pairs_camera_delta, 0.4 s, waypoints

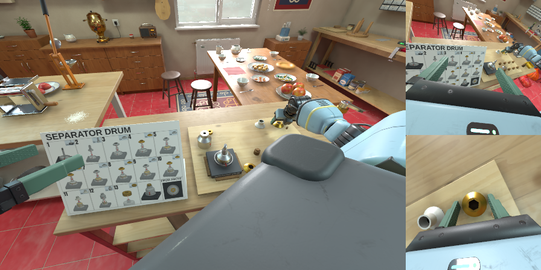R 433 -71 876, 4 31 95, 100 5 -5, 64. L -261 37 261, 32 -33 89, 95 12 -30, 110. Base. Head -38 44. Camera 584, 0 -72 -69

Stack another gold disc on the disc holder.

R: position x=+0 y=-3 z=-2 grip=-16 | L: position x=+0 y=+0 z=+0 | base forward=+0 left=+0 turn_left=+0.0
